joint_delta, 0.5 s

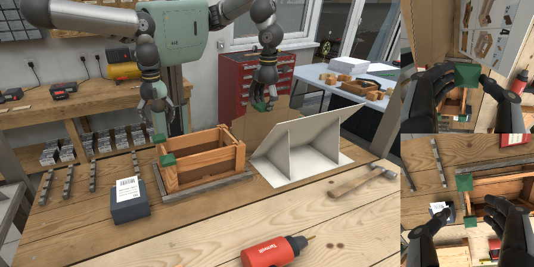R joints 120 63 -121 133 -78 7 86, 393 -297 1127, 0 1 -100, 31 95 1, 64, tips 0 -41 145, 23 40 146, 0 41 147, -23 40 146. L joints 112 7 -118 76 -71 27 -35, 596 39 1158, 0 1 -100, 97 -23 0, 44, tips 0 31 145, 23 -31 147, 0 -31 147, -23 -31 147. Torso joints 894. Base. Camera 1096 -586 1498, -71 48 -51, 58 81 -4

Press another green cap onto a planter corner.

R500499500501500500502501t500500500i500500500m500500500r500500500 L413367498402531468547485t500477493i500513497m500513497r500513497 B500500500
